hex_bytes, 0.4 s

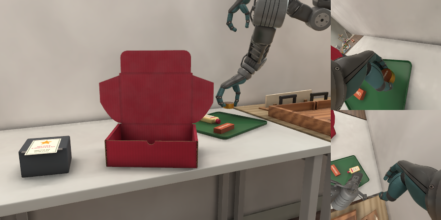R 344 -66 1405, 24 97 -9, -90 26 34, 40, tips 15 19 124, 21 74 125, 4 75 125, -12 75 122. L 283 273 1315, -1 100 0, 100 1 -5, 42, tips 15 -18 124, 21 -75 125, 4 -75 125, -12 -69 121. Base. Camera 1145, 0 22 97, 100 1 0

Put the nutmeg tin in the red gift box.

80080080080080080094A8008008008008008008008008008008008005CB7D16B9800800800B76800800800800800800800800800800800800800800800
